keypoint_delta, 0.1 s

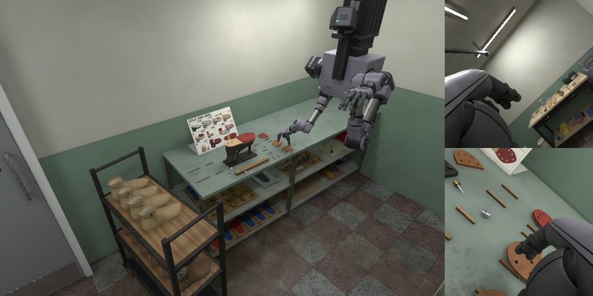R 463 1168 1890, -1 100 -1, -69 0 73, 92, tips 15 -7 124, 25 98 127, 5 101 125, -11 40 66, -27 38 59. L 504 499 1026, -40 75 -52, 63 64 44, 96, tips 15 12 123, 26 -105 124, 5 -106 125, -16 -106 122, -40 -102 103. Base. Camera 1232, -2 54 84, 100 3 0

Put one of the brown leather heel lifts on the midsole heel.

R501502501501499499501500499t500500500i500504498m500500500r500500501l500500500 L500500500 B500500500
